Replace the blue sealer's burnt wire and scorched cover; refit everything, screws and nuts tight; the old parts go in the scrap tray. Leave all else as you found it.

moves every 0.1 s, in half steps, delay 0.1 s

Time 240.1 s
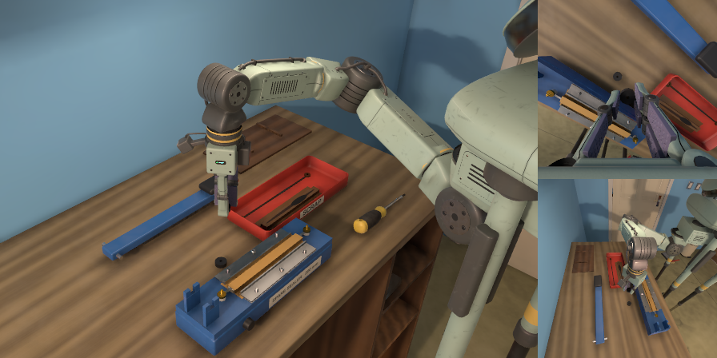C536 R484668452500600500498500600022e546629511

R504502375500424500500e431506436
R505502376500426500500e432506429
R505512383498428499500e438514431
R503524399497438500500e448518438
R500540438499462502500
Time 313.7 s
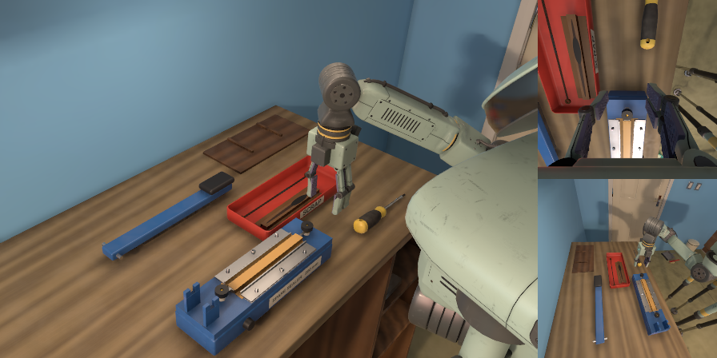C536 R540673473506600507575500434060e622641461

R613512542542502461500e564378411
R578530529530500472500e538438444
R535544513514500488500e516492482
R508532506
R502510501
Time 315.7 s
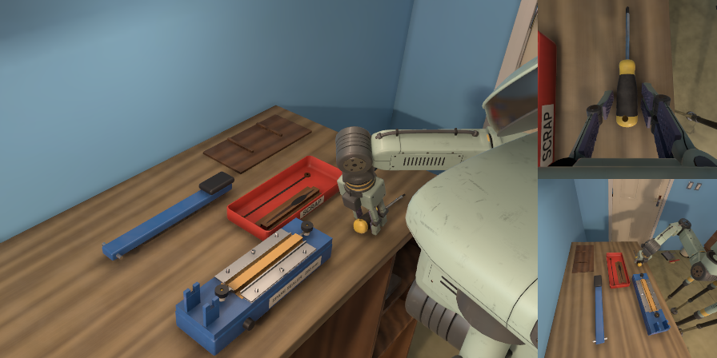C536 R562697485529591531573500432037e633635450

hold
hold
hold
hold
R500468500
R498434499500502500500
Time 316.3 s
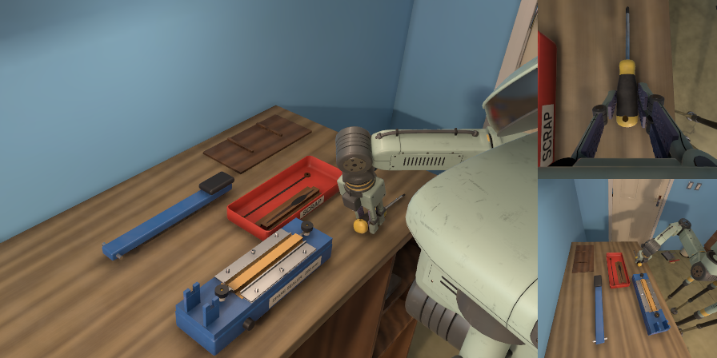C536 R562697484529591530573500432032e634634450

R488418499499508502500e485460497
R472418502498516503500e465456512
R435432505494536508500e430458539
R400448505491556513500e396462559
R378460506491566516500e381468560
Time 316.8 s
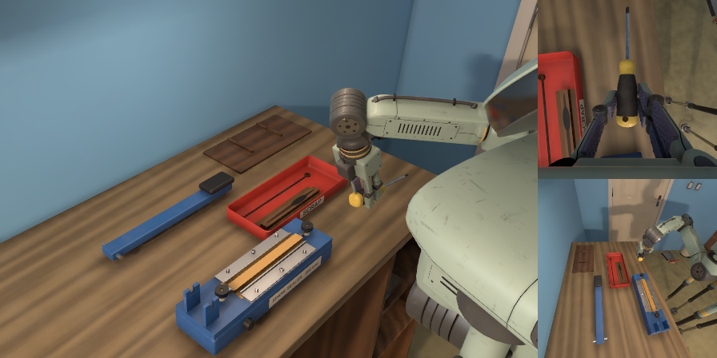C536 R552676485530593521557500418032e619624457

R376468505493568517500e390478547
R373468505496572519500e394482538
R372470507499570522500e403484526
R372470507502570521500e411486518
R371468508505572521500e411486510
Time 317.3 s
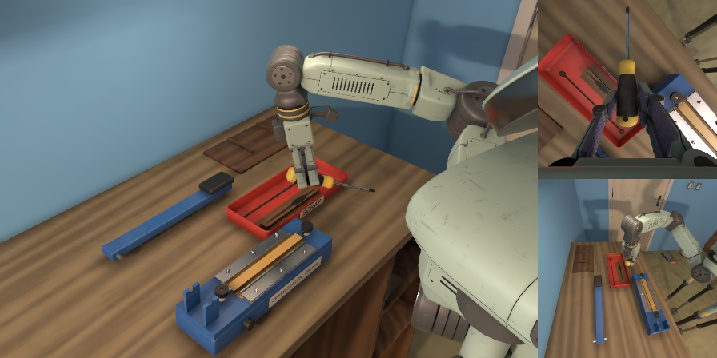C536 R518667486520598499496499400032e591619466

R371470508508572520500e415486505
R377476510510568520500e421506510
R395500509510560517500e435520512
R421534507508546513500e456522510
R459554505505524506500e484522508
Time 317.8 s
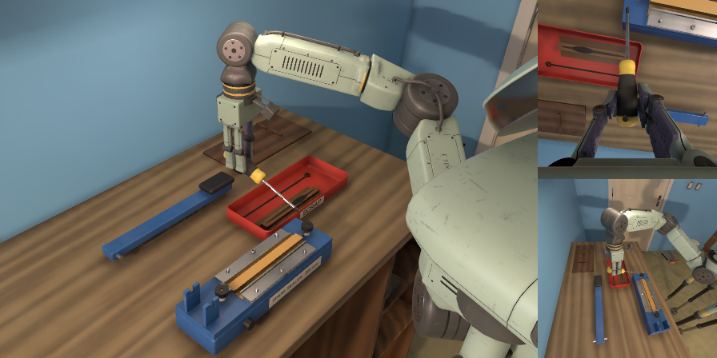C536 R487663488502600498439500421032e571620468

R488556503e503524510
R502540501502500501500e510518507
hold
hold
hold
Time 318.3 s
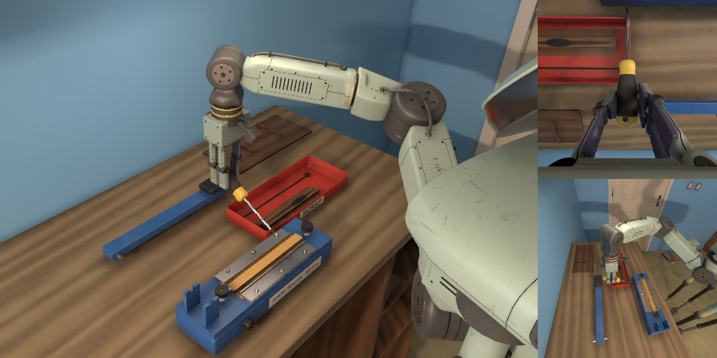C536 R483673489500600500434500425032e571623470

R505498496
R511494491
R517482487
R519470484
R524462480
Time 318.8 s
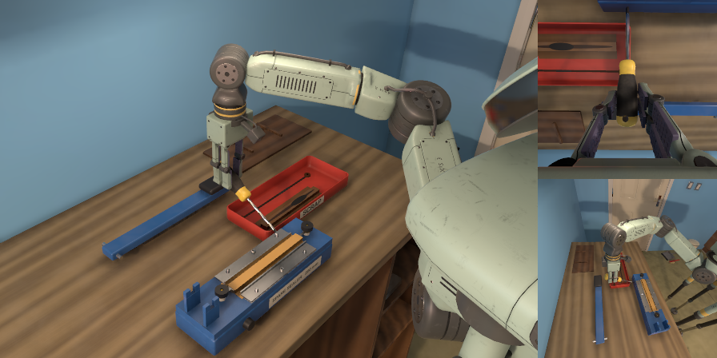C536 R486670487500600501434500425032e574621469

R529458474
R533458472e527494497
R535458471e528500498
R540462467
R541464463
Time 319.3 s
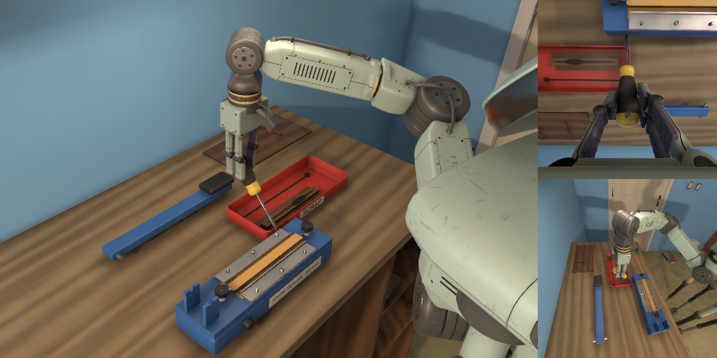C536 R494659479500600501434500425031e583619467

R540470462
R540478465
R540484465
R538488468e535490488
R534492470e534490487
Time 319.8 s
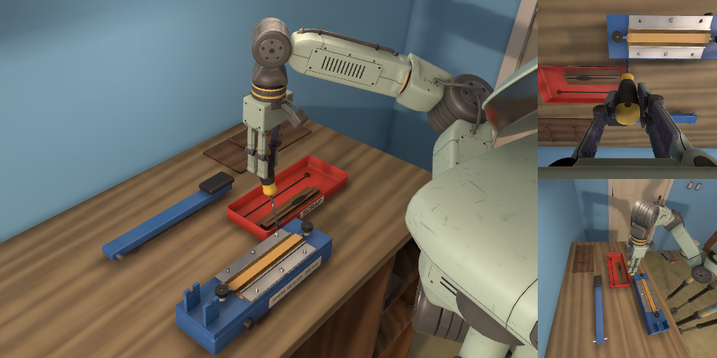C536 R505652470500600501434500425031e593616464

R527494475
R522496479497500498500
R518498486
R509500491
hold
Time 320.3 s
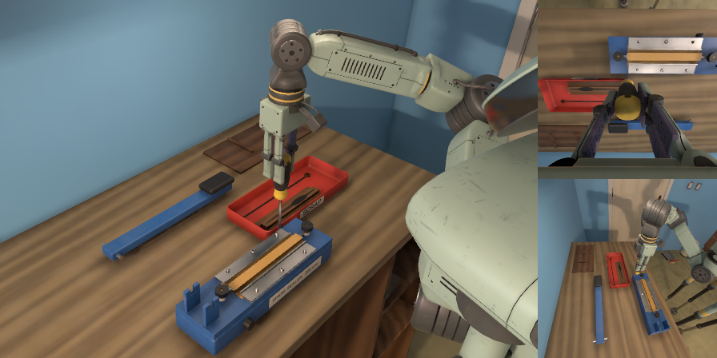C536 R511651464500600500434500425031e598616462

R500500500
hold
hold
R500500500500500500490
hold
hold
